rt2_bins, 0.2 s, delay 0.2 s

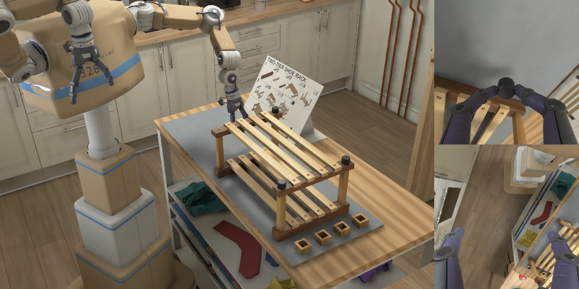R 284 -199 526, 0 0 -100, 0 100 0, 126, tips 0 -74 146, 0 74 147. L 386 430 108, 24 0 -97, -2 100 0, 21, tips 0 18 145, 0 -19 146. Base. Camera 1434 -1033 1161, -53 66 -53, 80 60 -5

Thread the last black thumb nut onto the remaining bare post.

0 128 128 128 128 128 128 0 128 128 128 128 128 128 133 106 157 127 131 159 244 128 125 127 128 131 125 128 128 128
